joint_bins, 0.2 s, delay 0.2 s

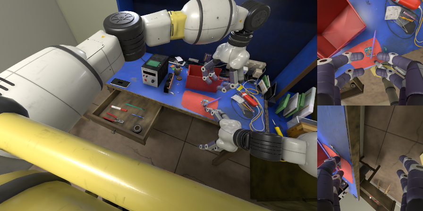R joints 86 50 -113 136 -148 54 95, 586 -146 722, 51 38 -77, -82 -7 -57, 202, tips 29 -118 234, 29 117 235, -29 117 235, -29 -116 235. L joints 98 -6 -91 55 -81 95 -62, 768 -117 920, -4 2 -100, -54 -84 1, 38, tips 29 32 213, 29 -32 210, -29 -32 210, -29 32 211. Torso joints 542. Camera 143 25 1401, 59 21 -78, 33 -94 0

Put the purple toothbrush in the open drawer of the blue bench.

128 128 128 128 128 128 128 255 128 129 129 128 128 128 128 128 128 128 128 128 119 127 123 127 123 120 128 40 128 127 127 128 121 132 128 121 132 128 136 132 128
